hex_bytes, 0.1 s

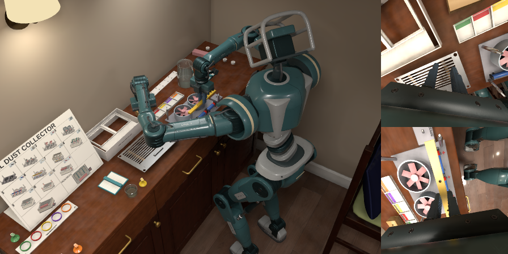R 14 1247 1474, 1 100 1, 78 0 -62, 15. L -255 1252 1362, 0 100 0, 96 0 28, 29. Base. Camera 1359, -2 70 72, 100 4 0

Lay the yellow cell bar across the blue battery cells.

7FA7FF8C67FF80B7F4FFF800800800800800800BD3800800800
